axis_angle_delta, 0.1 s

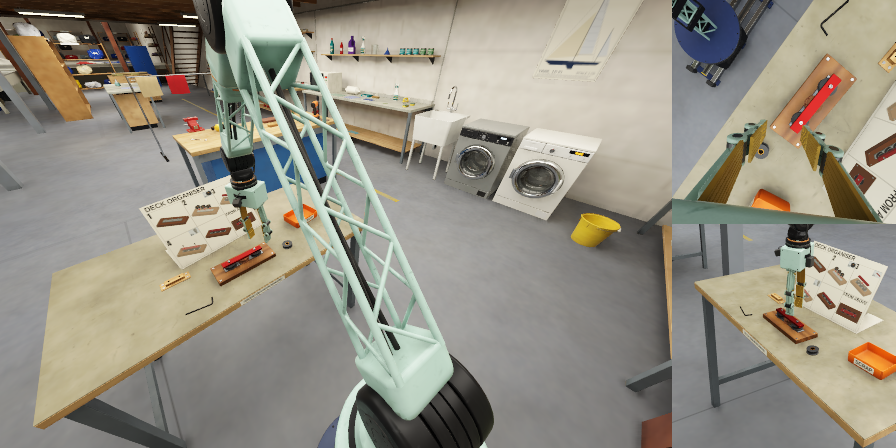R 804 -91 149, 0 0 -100, 87 50 0, 68. Base. Camera 44 152 769, 59 -53 -61, -67 -74 0

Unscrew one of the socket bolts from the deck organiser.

position: 0.7 0.5 -0.4; rotation: 0.00 0.00 -1.00 17.5; gripper: 2.8
base: 0.0 0.0 0.0
